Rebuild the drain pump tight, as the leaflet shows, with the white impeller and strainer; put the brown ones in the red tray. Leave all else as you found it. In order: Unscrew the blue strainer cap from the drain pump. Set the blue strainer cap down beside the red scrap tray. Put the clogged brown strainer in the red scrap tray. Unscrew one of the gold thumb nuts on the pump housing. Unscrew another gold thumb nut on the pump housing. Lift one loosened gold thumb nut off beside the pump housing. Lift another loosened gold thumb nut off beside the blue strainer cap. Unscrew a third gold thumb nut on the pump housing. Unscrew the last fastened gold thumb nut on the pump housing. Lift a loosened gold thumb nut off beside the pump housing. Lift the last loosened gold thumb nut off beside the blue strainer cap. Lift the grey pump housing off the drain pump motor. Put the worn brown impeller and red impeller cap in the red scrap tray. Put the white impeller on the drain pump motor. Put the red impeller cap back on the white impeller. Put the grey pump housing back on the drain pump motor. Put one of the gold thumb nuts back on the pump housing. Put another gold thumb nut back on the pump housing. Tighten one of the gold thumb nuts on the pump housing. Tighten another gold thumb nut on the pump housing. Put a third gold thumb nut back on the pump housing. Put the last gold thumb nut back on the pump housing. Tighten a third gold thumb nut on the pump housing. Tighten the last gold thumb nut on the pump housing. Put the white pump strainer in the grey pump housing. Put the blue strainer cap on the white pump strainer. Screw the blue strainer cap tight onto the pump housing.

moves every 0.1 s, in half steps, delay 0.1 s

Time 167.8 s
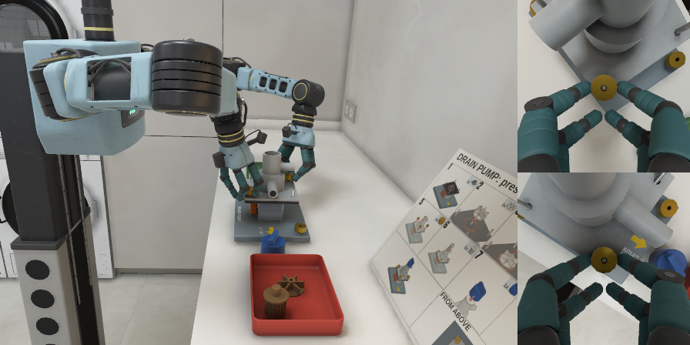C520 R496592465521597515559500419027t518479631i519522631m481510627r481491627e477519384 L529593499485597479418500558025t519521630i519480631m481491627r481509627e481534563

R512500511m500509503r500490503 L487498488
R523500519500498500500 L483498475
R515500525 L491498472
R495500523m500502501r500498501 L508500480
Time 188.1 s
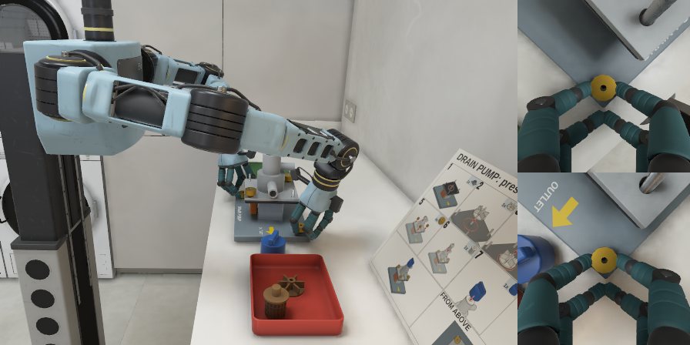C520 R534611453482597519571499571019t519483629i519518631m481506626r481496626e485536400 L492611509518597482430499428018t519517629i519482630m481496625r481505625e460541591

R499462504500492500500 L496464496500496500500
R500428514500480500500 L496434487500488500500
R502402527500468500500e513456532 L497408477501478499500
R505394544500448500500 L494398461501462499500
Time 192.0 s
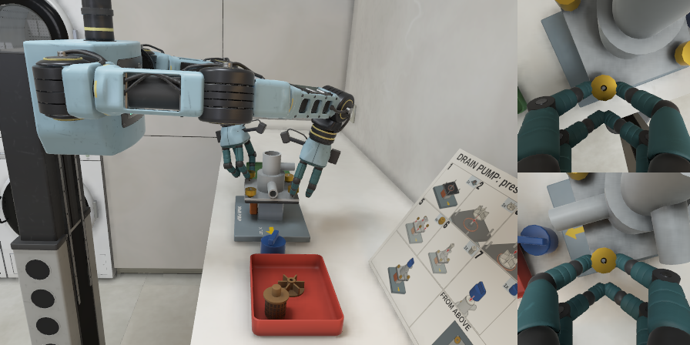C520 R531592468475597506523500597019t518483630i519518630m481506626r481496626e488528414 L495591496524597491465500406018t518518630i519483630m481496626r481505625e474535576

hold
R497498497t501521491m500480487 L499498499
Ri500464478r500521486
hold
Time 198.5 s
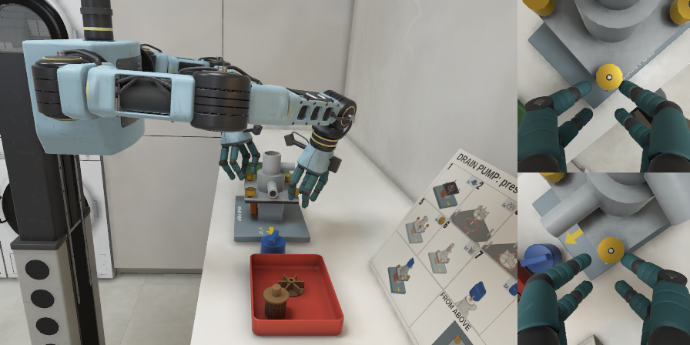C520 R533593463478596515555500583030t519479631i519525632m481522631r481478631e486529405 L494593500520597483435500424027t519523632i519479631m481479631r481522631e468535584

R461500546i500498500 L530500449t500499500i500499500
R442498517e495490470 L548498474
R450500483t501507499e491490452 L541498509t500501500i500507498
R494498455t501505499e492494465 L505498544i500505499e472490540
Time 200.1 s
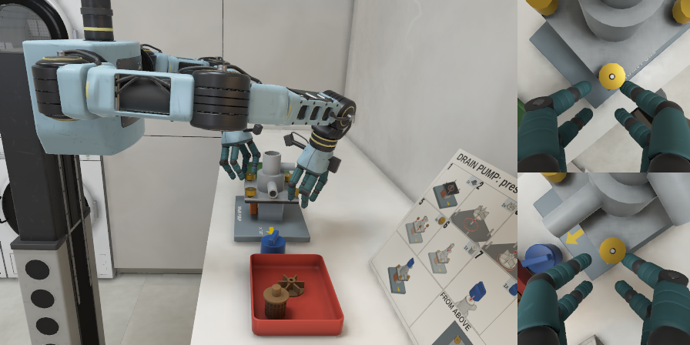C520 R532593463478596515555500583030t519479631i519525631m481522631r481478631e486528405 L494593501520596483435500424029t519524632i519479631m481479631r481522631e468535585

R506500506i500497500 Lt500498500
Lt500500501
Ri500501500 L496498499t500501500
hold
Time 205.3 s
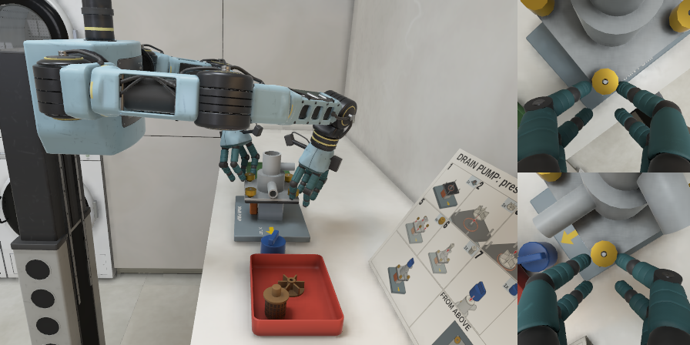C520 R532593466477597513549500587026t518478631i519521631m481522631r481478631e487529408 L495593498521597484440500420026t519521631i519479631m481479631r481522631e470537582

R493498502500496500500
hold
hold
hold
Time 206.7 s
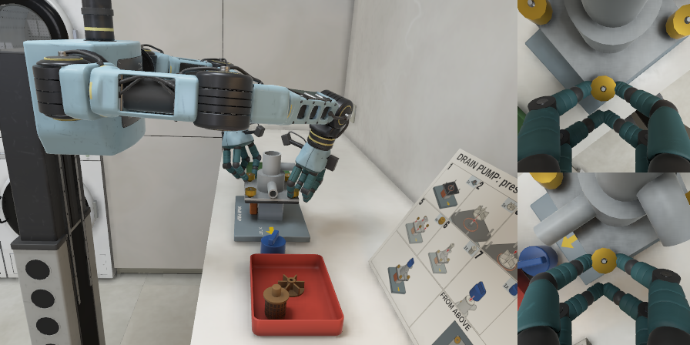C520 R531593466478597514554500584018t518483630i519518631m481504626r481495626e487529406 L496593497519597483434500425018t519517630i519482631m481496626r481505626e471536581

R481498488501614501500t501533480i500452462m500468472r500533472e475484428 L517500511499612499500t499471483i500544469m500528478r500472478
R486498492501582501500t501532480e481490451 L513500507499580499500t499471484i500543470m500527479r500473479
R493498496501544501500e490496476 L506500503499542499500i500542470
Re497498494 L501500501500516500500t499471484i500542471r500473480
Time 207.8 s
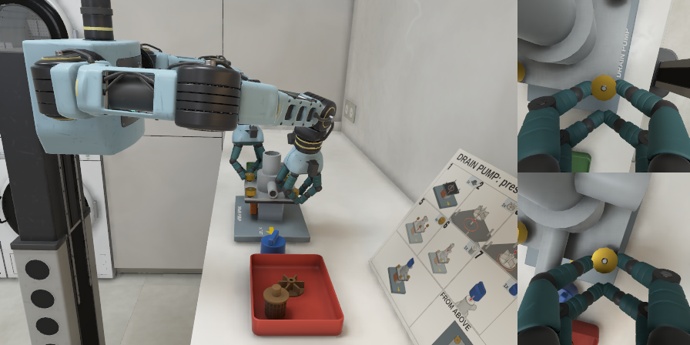C520 R528593464492596525595500533020t517483630i519519631m481505626r481494626e483526394 L499593499505597475402500481020t521518630i519482631m481495626r481505626e468534584

R497500500t500496500i500505500m500504500r500496500 Lt500504500i500495500m500496500r500504500
Rt501482500i500517499m500522503r500479503 L497500500t499506500i500494500m500488502r500511502
Rt501476500i500517499m500527504r500474504 Lt498505500i500496500m500487503r500513503
Rt501485501i500512500m500525504r500476504 Lt498501501i500499500m500488504r500512504
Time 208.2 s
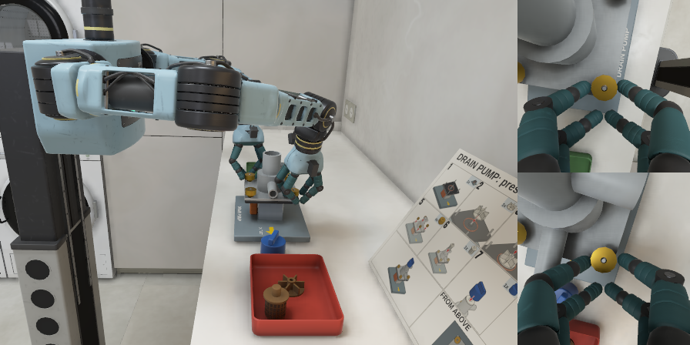C520 R528593464492596525595500531033t517476630i519526632m481511627r481488627e483526393 L499593499504597475402500482029t520523631i519477631m481490627r481511627e468534584

Rt501492501i500505500m500516502r500485502 Lm500492503r500508503
Rt501493501r500492501
Rt501493500m500504500r500496500 Lm500497501r500503501
Rt501492500 Lm500498500r500502500
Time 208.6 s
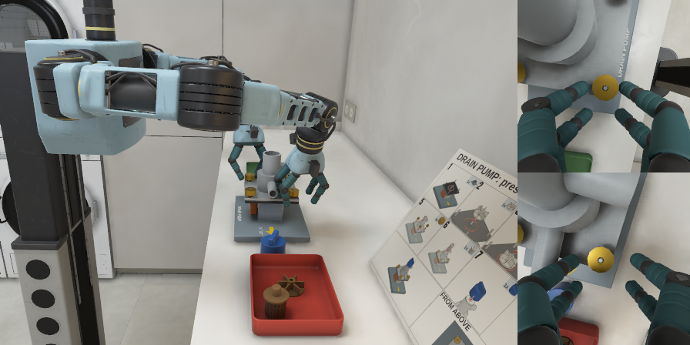C520 R529593464492596525595500531055t518466631i519537631m481536631r481465631e483526394 L499593499504597475402500482032t518524631i519476631m481478631r481522631e468534584

Rt501491500
Rt501490500m500501500r500499500
Rt501489500
hold
Rt500489500
Rt500488499
R489496500 L494496500
R489484500t500488499 L496486501
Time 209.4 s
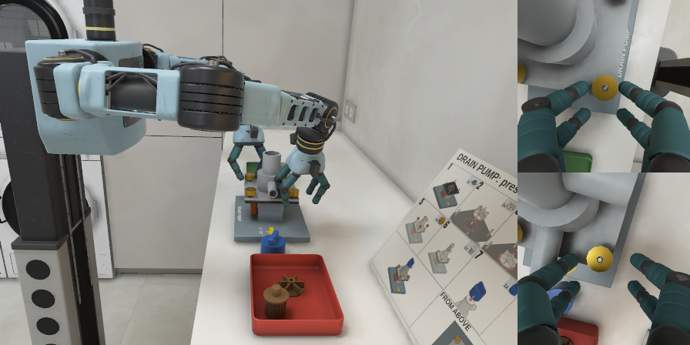C520 R529593464492596525595500531057t519464631i519538631m481538631r481462631e483526393 L499593499504597475402500483031t518524632i519476631m481476631r481524631e468534584

R489466500t500488499 L499474507501506499500
R489440497500496500500t500488499 L506468528503520500500
R490424496499490499500 L517468555507536501500
R493424490497470500500e500470508 L534484588511558500500
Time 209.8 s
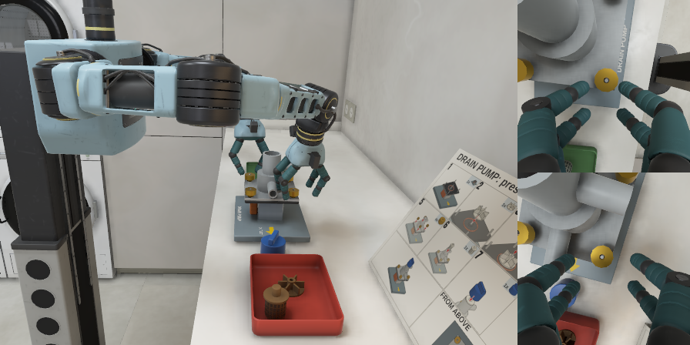C520 R528587464492596525595500532064t519457631i519538631m481538631r481462631e482524393 L500589502502597476401500489031t518524632i519476631m481476631r481524631e468533585

R498438484496444499500t500503501e505476518 L545504615516576498500
R501462476493414496500t500509501e509486525 L553518629517588497500
R498482470493390493500e510492527 L555524633517594494500
R492494468491376492500t500506500 L552526633517596491500
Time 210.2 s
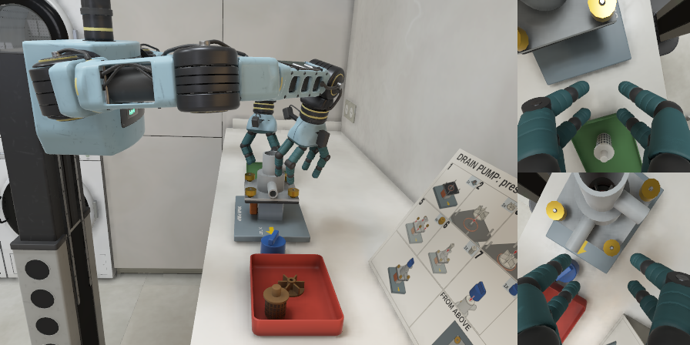C520 R528577461486597518577499564063t519458631i519538631m481538631r481462631e482520395 L508590522495599484406500535031t518524632i519476631m481476631r481524631e463532590

R487496468493370490500 L546526631517594488500
R481498468496370487500t500501500 L540526625515590487500
R478498468498368487500e496494490 L537526614512582487500
R474500467501368487500 L529524589511566488500
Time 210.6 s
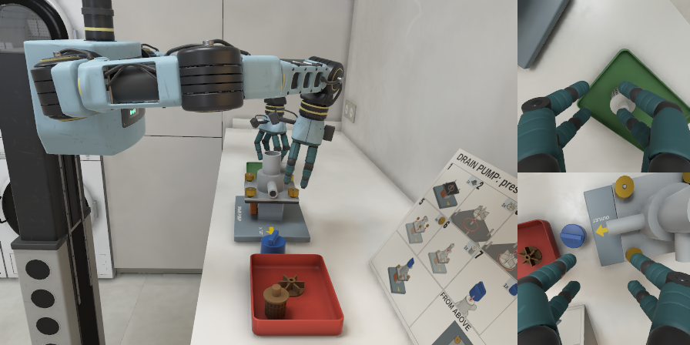C520 R526576454486599501498499600059t519462631i519538631m481538631r481462631e483519395 L517595548496600496445501583031t518524632i519476631m481476631r481524631e457532594

R470500465501368487500 L520518560508546491500
R465506464505370489500 L509510531506524494500
R463518461507370490500e472510445 L503504511503510497500
R462544458507376493500e469522443
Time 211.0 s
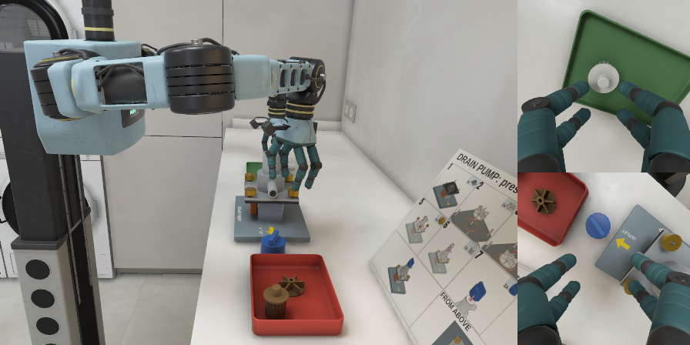C520 R521577449494600496434500575059t519462631i519538631m481538631r481462631e480519390 L520598556499600500462500593031t518524632i519476631m481476631r481524631e455533596

R462570458508384494500e469528448
R468596464508402497500
R473606471507422498500
R481590479504448499500
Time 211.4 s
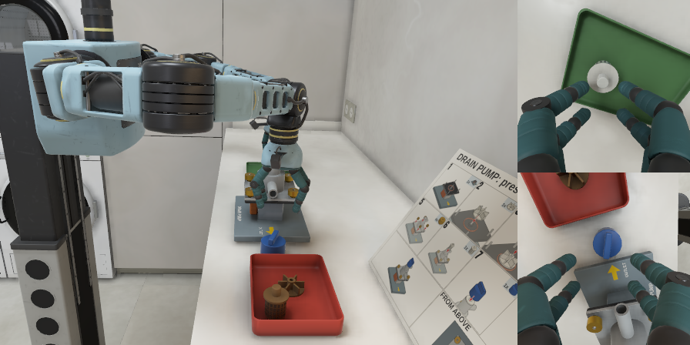C520 R515593442500600499401500511059t519462631i519538631m481538631r481462631e474526378 L520598556500600500463500593031t518524632i519476631m481476631r481524631e455533596

R487566488503470500500
R493534493500486500500
R496514496
hold
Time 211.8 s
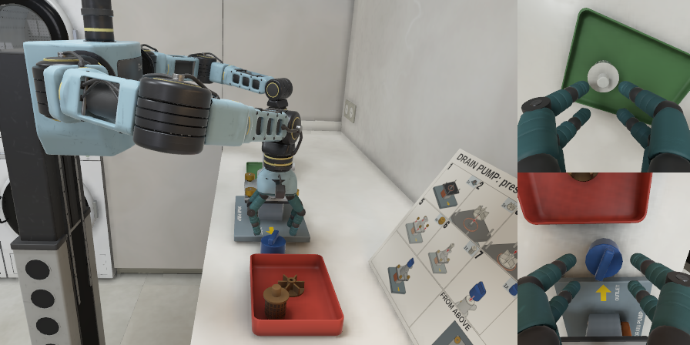C520 R514601440500600500400500497059t519462631i519538631m481538631r481462631e473529377 L520598556500600500463500593031t518524632i519476631m481476631r481524631e455533596

R497500500
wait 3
R497502500 Lt500495499i500506499m500506499r500494499
R497506500 L499502499t500483494i500524491m500524491r500476491
R497510500 L499504499t500493498i500509498m500509498r500491498
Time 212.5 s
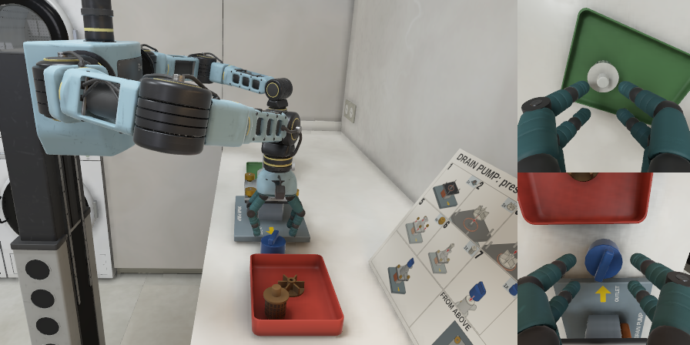C520 R514601440500600500400500497059t519462631i519538631m481538631r481462631e473530377 L520598556500600500463500593030t518523631i519477631m481477631r481523631e455533596

R499512499 L500506500t500483493i500524489m500524489r500476489
R499512499 L500506500499500499500t500508503i500490504m500490504r500510504
R499512499501500499500 L500506500
R497512500 L500506500t500511504
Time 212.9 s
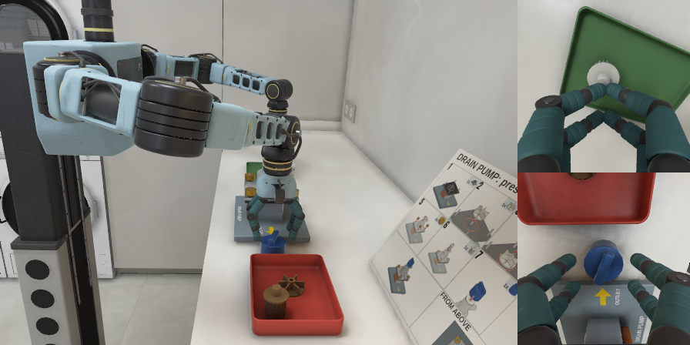C520 R514604440500600500400500497059t519462631i519538631m481538631r481462631e473531378 L521599556500600500463500593000t518509627i519495625m481493626r481507626e456533596

R497514500 L497506500
R497514500 L497506500m500497501
R497514500 L499506499
R497512500 L499506499i500499500
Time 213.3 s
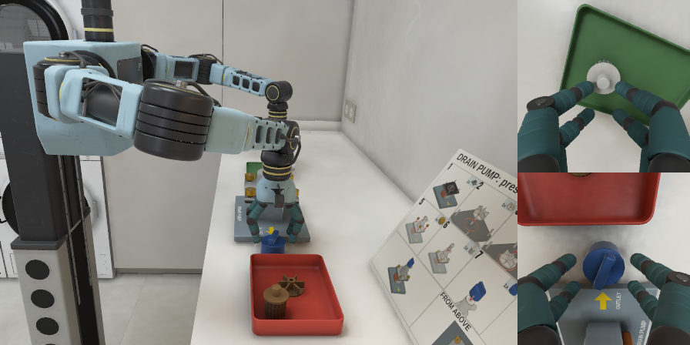C520 R514606440500600500400500497059t519462631i519538631m481538631r481462631e473532378 L521600556500600500463500593022t518520631i519481631m481481631r481519631e455534596

R499512499 L499506499
R499512499 L497506500
R497514497 L497506500
R496514499 L497506497e507494496
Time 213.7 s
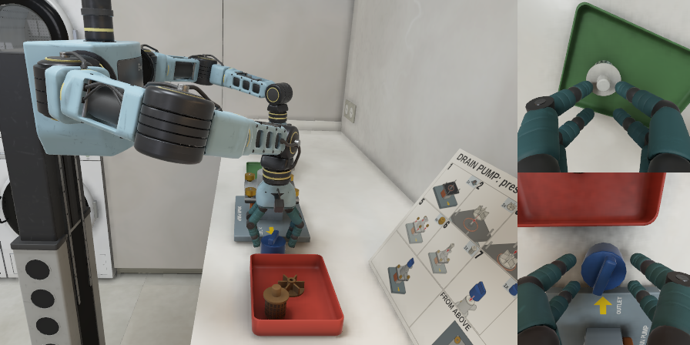C520 R514609440500600500400500497059t519462631i519538631m481538631r481462631e473533378 L521602556500600500463500593023t518520631i519480631m481481631r481519631e456534595

R497514500 L497506497e507494496
R497512500 L499504499e507496496
R499512499 L497504500e501504499
R499508499 L497502500e501504499
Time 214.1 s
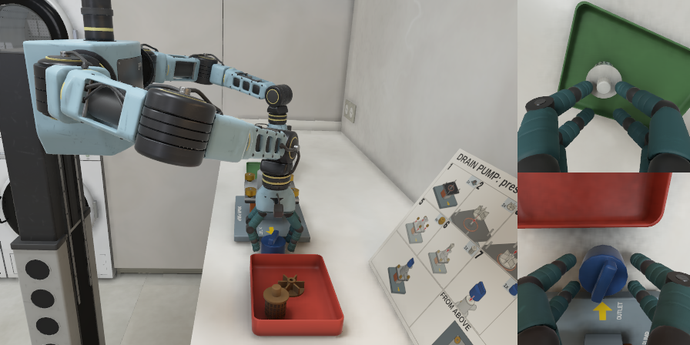C520 R514611440500600500400500497059t519462631i519538631m481538631r481462631e473534378 L521603556500600500463500593023t518520631i519480631m481481631r481519631e456533595

hold
hold
hold
Rt500511500i500489500m500489500r500511500 L499500499t500495500i500504500m500505500r500496500
R496500499499500501500t500512500i500488500m500488500r500512500
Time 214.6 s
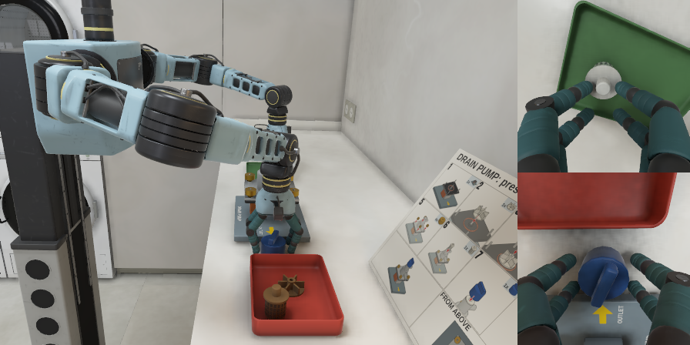C520 R514612440500600500400500497059t519462631i519538631m481538631r481462631e474534379 L521603556500600500463500593023t518520631i519480631m481481631r481519631e456534595

Rt500505500i500496500m500496500r500504500 Lt500495500i500504500m500505500r500496500
Rt500505499i500491498m500491498r500509498 Lt500495500i500504500m500505500r500496500
Rt500511497i500483495m500483495r500517495 Lt500495500i500504500m500505500r500496500
Rt500517495i500474492m500474492r500526492 Lt500498500i500502500r500496500
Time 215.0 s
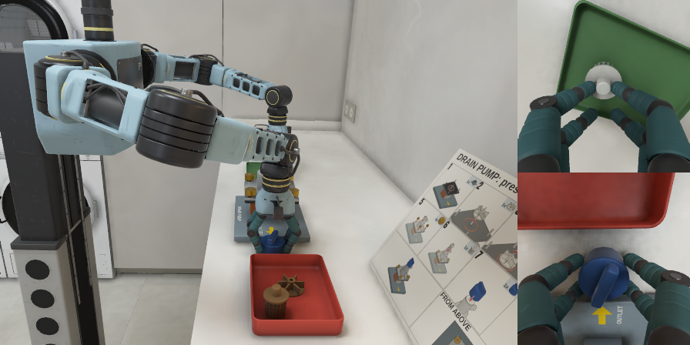C520 R513612440500600500400500497042t519471631i519529631m481530631r481471631e474534379 L521604556500600500463500593014t518514631i519484631m481486631r481515631e456534595

Lm500501500r500499500
L499500499t500494497i500511496m500508496r500492497
Lt500488494i500519491m500517491r500484492
Lt500484492i500525488m500521488r500479489
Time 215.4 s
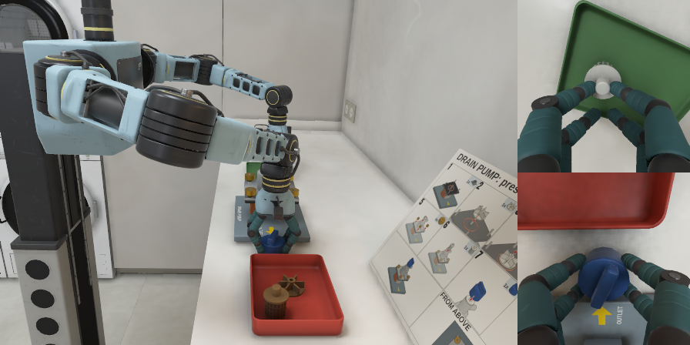C520 R513613440500600500400500497037t519473630i519527631m481527630r481473631e474534379 L521603556500600500463500593011t518513631i519485631m481490630r481511630e456534595

R499498499 Lt500485493i500524488m500516491r500484491
hold
hold
hold
hold
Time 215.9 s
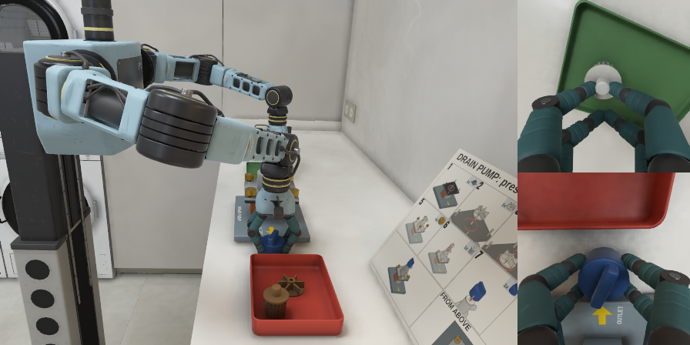C520 R514612440500600500400500497037t519473630i519527631m481527630r481473631e474534379 L521604556500600500463500593009t518511630i519486631m481495628r481506628e456534595

hold
L496498499
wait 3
L497486494
L497472486
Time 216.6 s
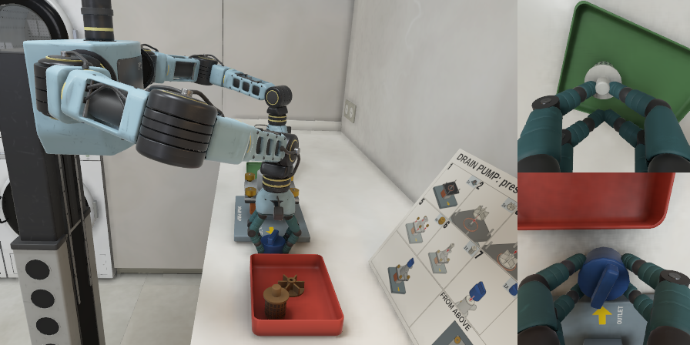C520 R514612440500600500400500497037t519473630i519527631m481527630r481473631e474534379 L521604556500600500463500593009t518511630i519486631m481495628r481506628e456534595

L497450466
L495434442
L494420414
L494414394
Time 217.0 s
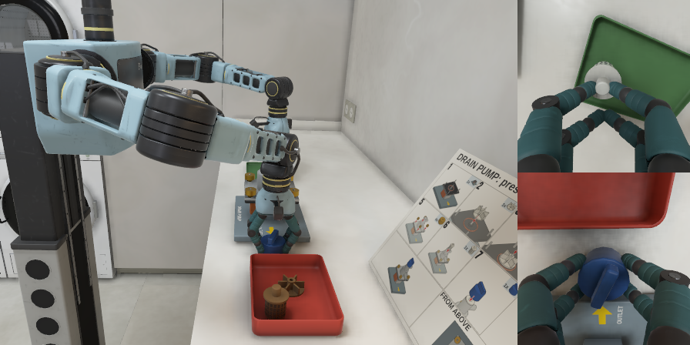C520 R513612440500600500400500497037t519473630i519527631m481527630r481473631e474534379 L520595549501600500463500593009t518511630i519486631m481495628r481506628e457532594

L491414383e559470451
L489414381e560464441
L489414381
L491414383
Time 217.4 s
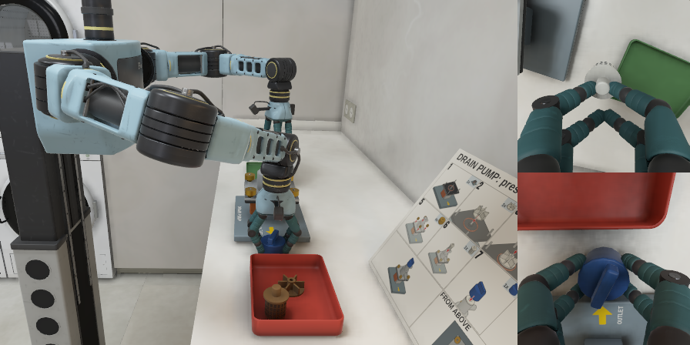C520 R514613440500600500400500497037t519473630i519527631m481527630r481473631e474534379 L519579529500600500463500593009t518511630i519486631m481495628r481506628e466527587

L491412383
L491414383
L491418380
L491426380e539458402
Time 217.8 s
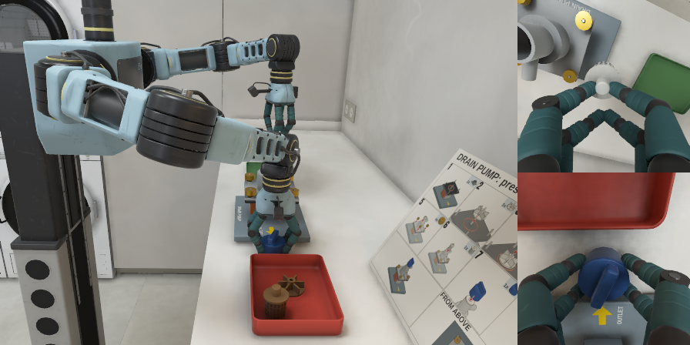C520 R514612440500600500400500497037t519473630i519527631m481527630r481473631e474534379 L518564508500600500463500593009t518511630i519486631m481495628r481506628e476521574

L489446384
L491466394
L491490420
L495502448
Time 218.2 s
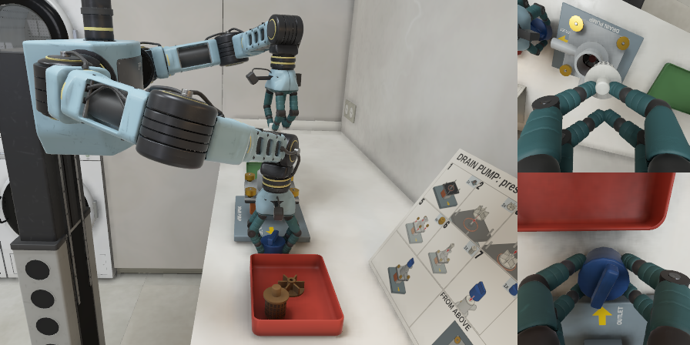C520 R514612440500600500400500497037t519473630i519527631m481527630r481473631e474534379 L517555488500600501463499593009t518511630i519486631m481495628r481506628e482515556

L495506476
hold
hold
hold
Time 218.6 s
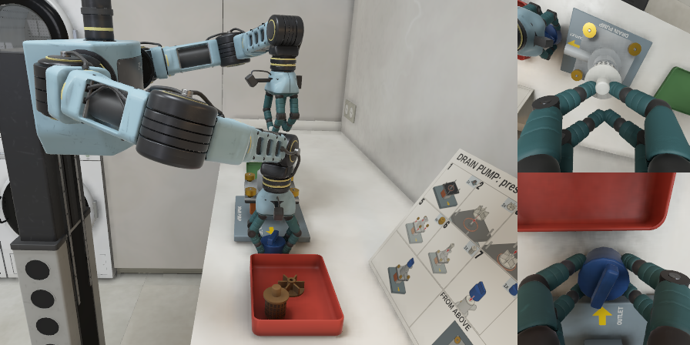C520 R514613440500600500400500497037t519473630i519527631m481527630r481473631e474534379 L517556483500600500463500593009t518511630i519486631m481495628r481506628e484515551

hold
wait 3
L499500504
hold
hold
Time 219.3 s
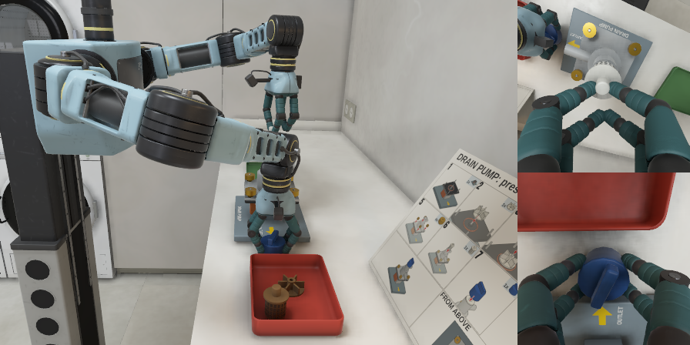C520 R514612440500600500400500497037t519473630i519527631m481527630r481473631e474534379 L517556483500600500463500593009t518511630i519486631m481495628r481506628e484515551

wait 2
L497502503t500486495i500525488
L501506504501500501500
L501508504
L500508503
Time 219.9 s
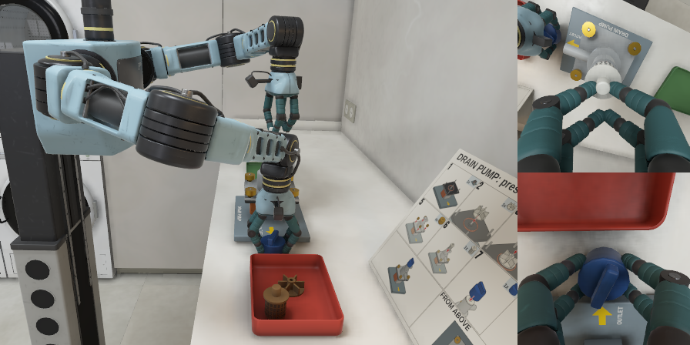C520 R514612440500600500400500497037t519473630i519527631m481527630r481473631e474534379 L517557483500600500463500593009t518512631i519487631m481495628r481506628e484515551

L497508503
L496510501
L497510503
L497512503
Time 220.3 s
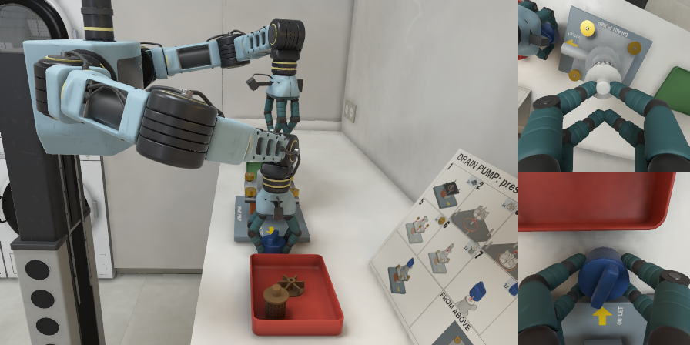C520 R514613440500600500400500497037t519473630i519527631m481527630r481473631e474534379 L518558484499600501463499593009t518512631i519487631m481495628r481506628e484516551

L499512501
L497512500
L497512500
L496512501
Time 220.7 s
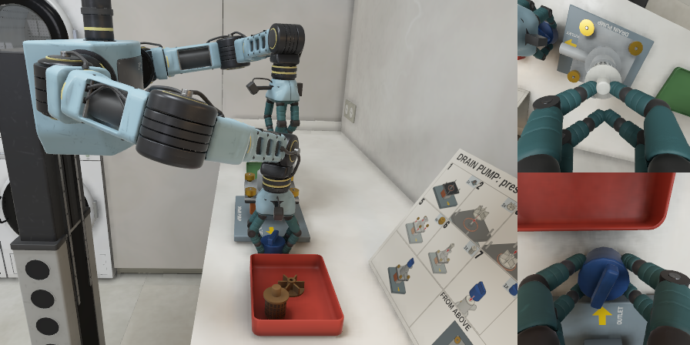C520 R514612440500600500400500497037t519473630i519527631m481527630r481473631e474534379 L518561484499600501463499593009t518512631i519487631m481495628r481506628e484517551

Ri501477492m501477492r501524492 L497512503
L497512503
Ri501477492m501477492r501524492 L497512503
Ri501477492m501477492r501524492 L496512501
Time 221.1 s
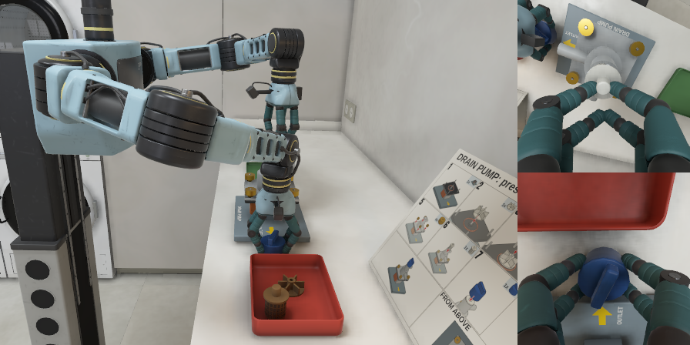C520 R514612440500600500400500497037t519473630i519527631m481527630r481473631e474534379 L518563484500600501463499593009t518512631i519487631m481495628r481506628e484518551

Ri501477492m501477492r501524492 L497512500
Ri501477492m501477492r501524492 L499512501
Ri501477492m501477492r501524492 L499512501
Ri501477492m501477492r501524492 L497512503
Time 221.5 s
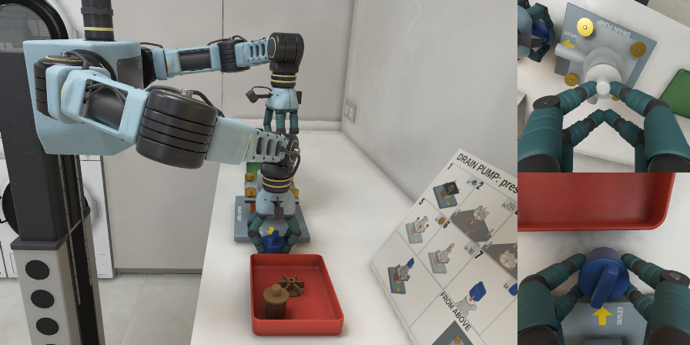C520 R514612440500600500400500497037t519473630i519527631m481527630r481473631e474534379 L518566484499600501463499593009t518512631i519487631m481495628r481506628e484520552

Ri501477492m501477492r501524492 L496512501
Ri501477492m501477492r501524492 L496512501
Ri501477492m501477492r501524492
Ri501477492m501477492r501524492
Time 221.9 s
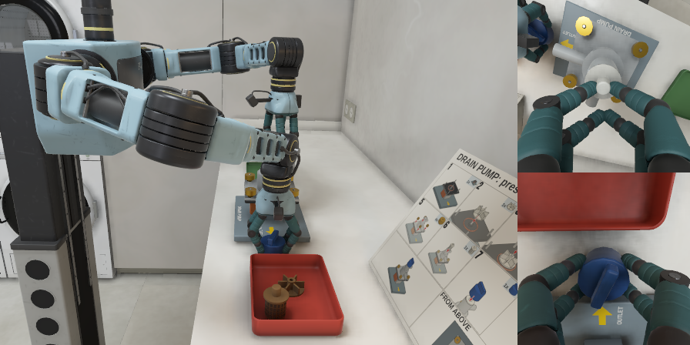C520 R514612440500600500400500497037t519473630i519527631m481527630r481473631e474534379 L518568484500600501463499593009t518512631i519487631m481495628r481506628e484520552

Ri501477492m501477492r501524492
Ri501477492m501477492r501524492
Ri501477492m501477492r501524492
Ri501477492m501477492r501524492 Lt500488495i500519491m500512494r500488494
Ri501477492m501477492r501524492 Lt500495498i500508497m500505498r500495498
Ri501477492m501477492r501524492 Lt500501500i500499500m500499500r500501500
Rt499514497i501477492m501477493r501524492 Lt500503500i500497500m500497500r500503500
Ri502477492m502477493r502524492 Lt500505500i500495500m500495500r500505500
Ri502477492m502477492r502524492 Lt500512500i500488500m500487502r500512502
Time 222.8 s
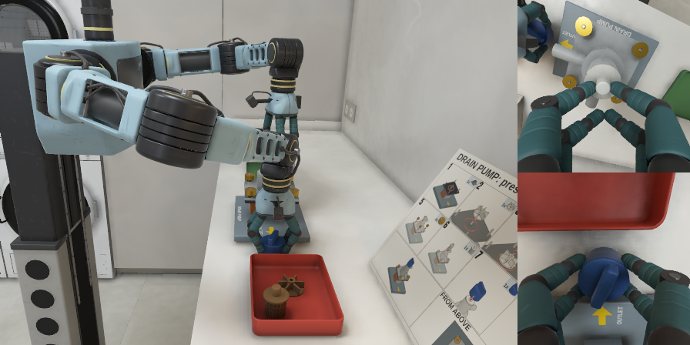C520 R514612440500600500400500497037t519473630i519527631m481527630r481473631e474534379 L518568484499600500463499593013t518514631i519484631m481493628r481509629e484521552

Ri502477492m502477492r502524492 Lt500513500i500487500m500486502r500513502
Ri502477492m502477492r502524492 Lt500512500i500487500m500488502r500511502
Ri502477492m502477492r502524492 Lt500504500i500493500m500492501
Ri502477492m502477492r502524492 Lt500498500i500502500r500504501
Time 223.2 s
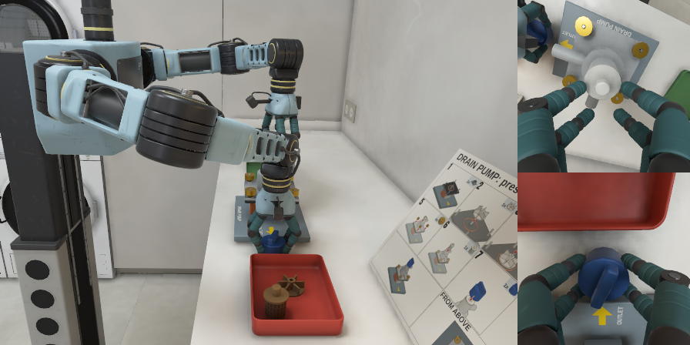C520 R514613440500600500400500497037t519473631i519527631m481527630r481473631e474534379 L518568484499600501463499593039t518528631i519472631m481480630r481521631e484521552

Ri502477492m502477492r502524492 Li500505500
Ri502477492m502477492r502524492
Ri502477492m502477492r502524492
Ri502477492m502477492r502524492
Ri502477492m502477492r502524492
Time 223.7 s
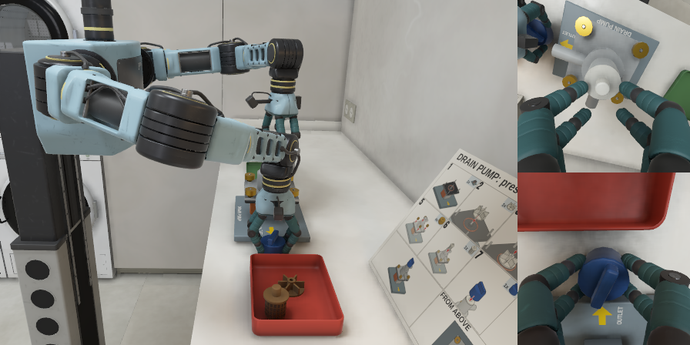C520 R514612440500600500400500497037t519473631i519527631m481527630r481473631e474534379 L518568484500600501463499593032t518525631i519476631m481477631r481524631e484521552

Ri502477492m502477492r502524492
Ri502477492m502477492r502524492
Ri502477492m502477492r502524492 L499492501
Ri502477492m502477492r502524492 L499486501
Ri502477492m502477492r502524492 L499486501e499490499
Ri502477492m502477492r502524492 Le499490499
Ri502477492m502477492r502524492 L496496501
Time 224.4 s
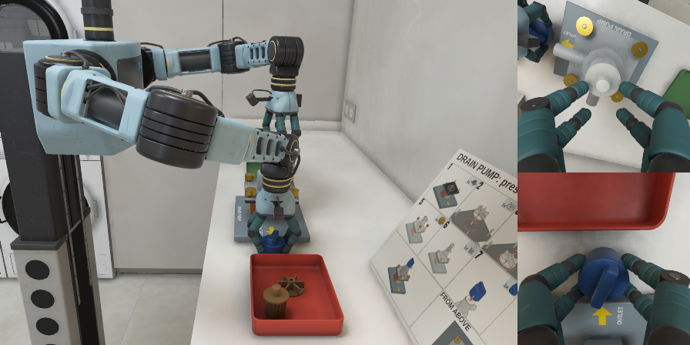C520 R514612440500600500400500497037t519473631i519527631m481527630r481473631e474534379 L518567484500600500463499593032t518525631i519476631m481477631r481524631e484520552

Ri502477492m502477492r502524492
Ri502477492m502477492r502524492
R499498501i502477492m502477492r502524492 L497498503
R499486504500498500500i502477492m502477492r502524492 L497492509499500499500
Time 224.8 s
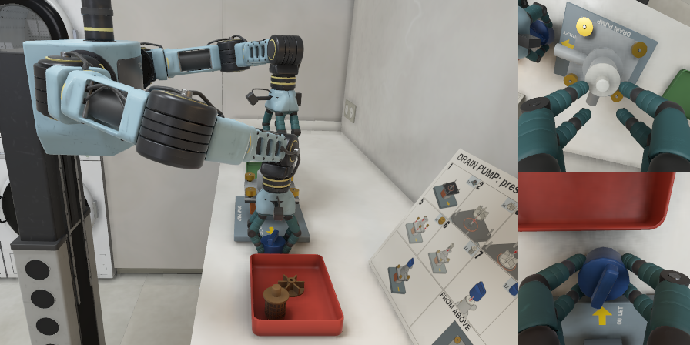C520 R514612440500600500400500497037t519473631i519527631m481527630r481473631e474534379 L518566484500600501463499593032t518525631i519476631m481477631r481524631e484519552

R499470507500496500500i502477492m502477492r502524492 L496484518
R497442514500492500500i502477492m502477492r502524492 L494480541
R496418524500488500500i502477492m502477492r502524492e507462504 L491484567
R498394534500484500500i502477492m502477492r502524492 L488500594
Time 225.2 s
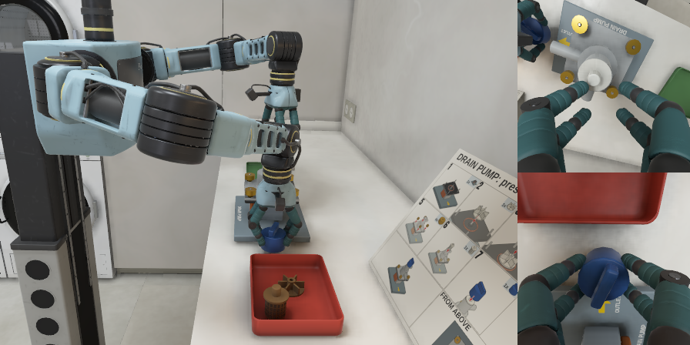C520 R514606441500600500400500494037t519473631i519527631m481527630r481473631e474533379 L517564488500600500463500593032t518524631i519476631m481477631r481524631e483518555

R497380541500480500500i502477492m502477492r502524492 L485516616
R497374550500476500500i502477492m502477492r502524492 L484530626e454516603
R497376558500470500500i502477492m502477492r502524492 L483538630
R497384569500464500500i502477492m502477492r502524492 L484542632
